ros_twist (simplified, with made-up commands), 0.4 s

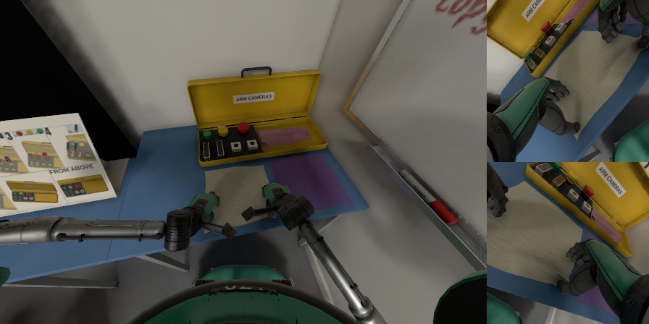R 357 -88 775, 0 0 -100, 99 11 0, 55, tips 15 16 124, 21 88 125, 4 84 125, -13 83 122, -28 85 109. L 321 104 775, 0 1 -100, -99 15 0, 67, tips 15 -8 125, 21 -88 125, 3 -91 125, -13 -86 122, -28 -88 109. Base. Head 0 46. Camera 121 0 1315, 62 0 -78, 0 -100 0

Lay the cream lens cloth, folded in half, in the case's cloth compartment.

right_twist: {linear: {x: 0.000, y: 0.000, z: 0.000}, angular: {x: 0.00, y: 0.00, z: 0.00}}
right_gripper: {position: 0.068}
right_thumb: {thumb_x: -0.002, thumb_y: -0.038, thumb_z: 0.001}
right_index: {index_x: 0.000, index_y: 0.018, index_z: -0.001}
right_middle: {middle_x: 0.000, middle_y: 0.016, middle_z: 0.003}
right_ring: {ring_x: 0.000, ring_y: 0.017, ring_z: 0.000}
right_little: {little_x: 0.000, little_y: 0.008, little_z: 0.000}
left_twist: {linear: {x: 0.000, y: 0.000, z: 0.000}, angular: {x: 0.00, y: 0.00, z: 0.00}}
left_gripper: {position: 0.041}
left_thumb: {thumb_x: 0.000, thumb_y: -0.010, thumb_z: -0.002}
left_index: {index_x: 0.000, index_y: 0.014, index_z: 0.000}
left_middle: {middle_x: -0.001, middle_y: 0.017, middle_z: 0.000}
left_ring: {ring_x: 0.000, ring_y: 0.021, ring_z: 0.000}
left_little: {little_x: 0.000, little_y: 0.022, little_z: 0.000}
cmd_vel: {linear: {x: 0.000, y: 0.000}, angular: {z: 0.000}}
head: {pan: 0.00, tilt: 0.00}
